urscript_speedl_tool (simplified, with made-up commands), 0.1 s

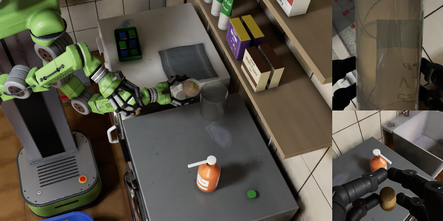R -91 1033 770, 73 58 -38, -46 0 -89, 0, tips 18 -6 146, 18 7 146, -18 17 147, -18 -18 147. L 95 1247 1021, 89 24 38, -19 -57 80, 66, tips 19 42 146, 18 -41 146, -18 -39 146, -18 40 146. Camera 1449, 0 81 59, 100 -1 0

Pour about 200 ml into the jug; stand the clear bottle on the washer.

right: speedl(in_tool([0.000, 0.000, 0.000, 0.00, 0.00, 0.00]), a=5)
right: rq_move(255)
right: set_thumb([0.000, 0.000, 0.000])
right: set_index([0.000, 0.000, 0.000])
right: set_middle([0.000, 0.000, 0.000])
right: set_ring([0.000, 0.000, 0.000])
left: speedl(in_tool([0.075, 0.142, 0.148, -0.29, 0.15, 0.31]), a=5)
left: rq_move(151)
left: set_thumb([0.000, 0.000, 0.000])
left: set_index([0.000, 0.000, 0.000])
left: set_middle([0.000, 0.000, 0.000])
left: set_ring([0.000, 0.000, 0.000])
